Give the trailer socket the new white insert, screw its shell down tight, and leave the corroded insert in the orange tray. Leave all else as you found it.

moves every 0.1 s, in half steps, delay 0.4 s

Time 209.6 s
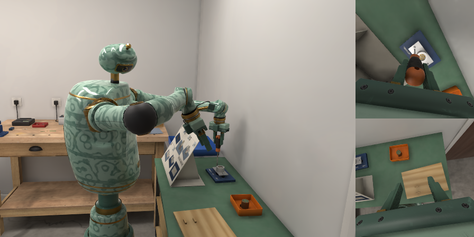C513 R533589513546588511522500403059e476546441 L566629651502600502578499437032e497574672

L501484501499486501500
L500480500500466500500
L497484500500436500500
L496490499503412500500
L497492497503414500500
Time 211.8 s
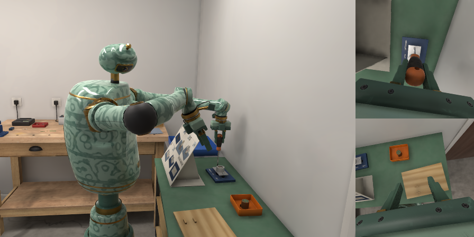C513 R533588513547588511522500403059e476546441 L567627652500600503600500505031e499570670

L497508500499602501500
L499508499499604501500
L500508500499604501500
L500508500499604501500
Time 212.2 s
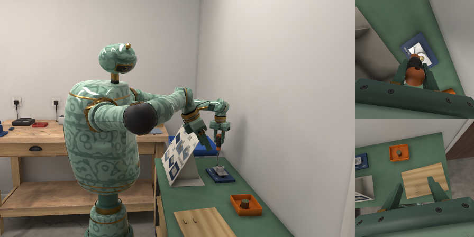C513 R533589513547588511522500403059e476546441 L567627652502600503577501436031e498572671

L499508499499604501500
L499510499499604501500
L500510500497602500500
L500510500497604500500
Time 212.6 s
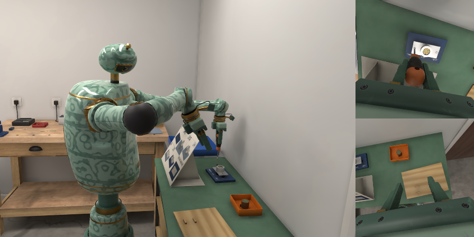C513 R532589513547588511522500403059e476546441 L567627653503600501509501400031e497575672

L501510499499604501500
L501510499499602501500
L500510497497594500500
L499510499497560500500
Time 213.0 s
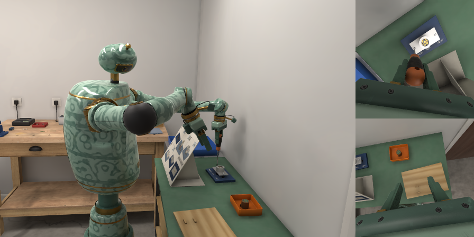C513 R532588513547588511522500403059e476546441 L567627653503600499436501423032e497577671

hold
hold
hold
L499506499
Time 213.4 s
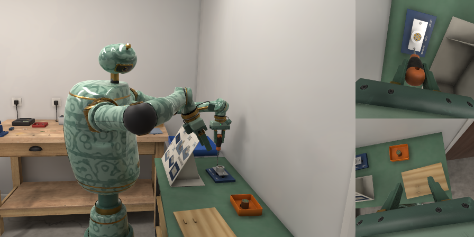C513 R533589513547588511522500403059e476546441 L567627653501600498402501479032e497579670

L499502499
L501498499
L501496499
hold
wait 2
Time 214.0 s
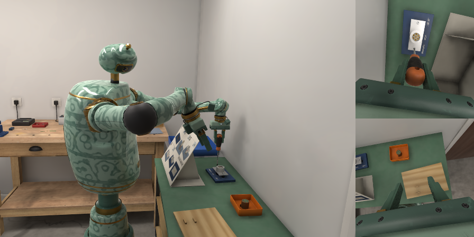C513 R533589513546588511522500403059e476546441 L567627653501600498401501488031e497580670

hold
hold
hold
L500500503
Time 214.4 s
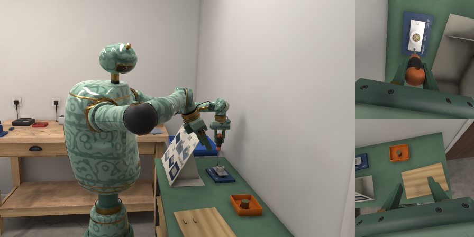C513 R533588513547588511522500403059e476546441 L567627653501600497401500488031e498579670

L500502503497502500500
L499504501497508500500
L500502500500538500500
L500498500501570499500
L500498500501584499500
L500500500500586500500
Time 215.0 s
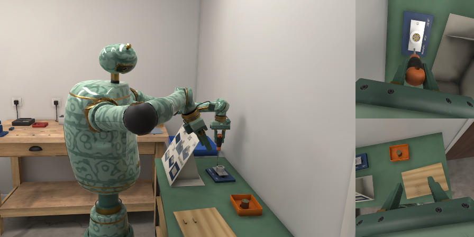C513 R533589513546588511522500403059e476546441 L567627653500600496401500489031e498579670

L500500500500586500500
L501500499501586499500
L501500499501588499500
L500500500501588499500
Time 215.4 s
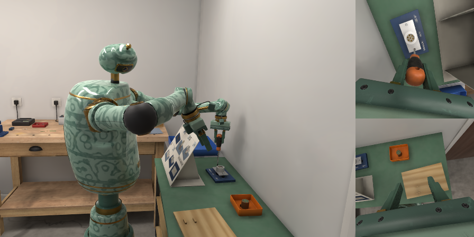C513 R533589513546588511522500403059e476546441 L567627653499600496409500540031e498580668

L500500500499588499500
L501500499499588499500
L501500499500586497500
L501502499500586497500
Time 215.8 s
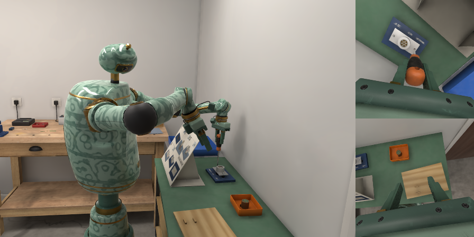C513 R533589513547588511522500403059e476546441 L567627653497600498446500584031e500582665

L501502499499586499500
L501502499499580499500
L501502499499550499500
hold
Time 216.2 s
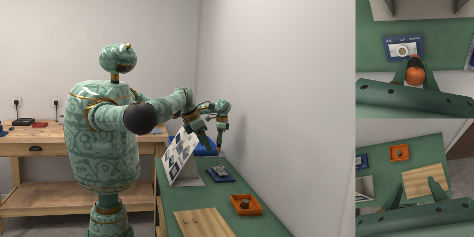C513 R533589513547588511522500403059e476546441 L567627653496600501510500599031e500583664

hold
hold
L499494499
L500490500499492499500
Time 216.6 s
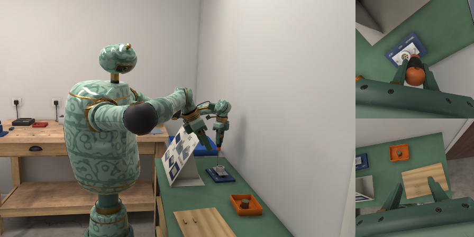C513 R533589513547588511522500403059e476546441 L568627653497600503562500579031e500585663

L500492500500452500500
L500494500500410500500
L499496501500392500500
L499498501500390500500
L499498501501390499500
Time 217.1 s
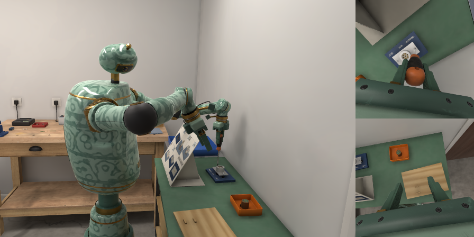C513 R533589513546588511522500403059e476546441 L568627653497600502560500580031e500584663

L497498500499388499500
L497498500499388499500
L499500501500390500500
L497500500500390500500
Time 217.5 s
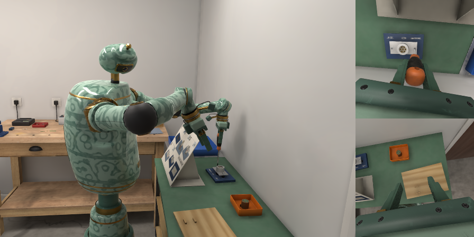C513 R533589513546588511522500403059e476546441 L568626653496600499488500599031e500582664

L499498499500390500500
L499498499500388500500
L497498500500388500500
L499498501500390500500
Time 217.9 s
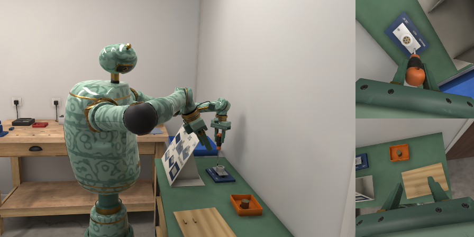C513 R533589513546588511522500403059e476546441 L567626653498600497417500556031e499580667

L499498501499390499500
L499498499499390499500
L499498499500388500500
L499498499500388500500
